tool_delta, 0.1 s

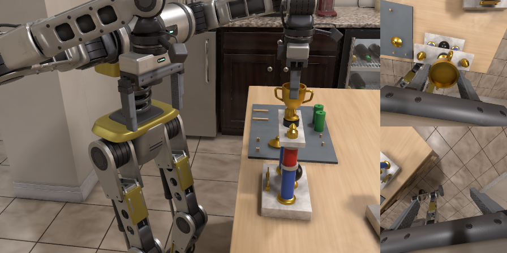R -74 302 676, 0 100 0, -65 0 -76, 110. L 245 354 913, 0 100 0, -23 0 -97, 57. Camera 668, -1 44 90, 100 3 0

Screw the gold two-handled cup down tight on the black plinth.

R500500500 L501500500501500553496
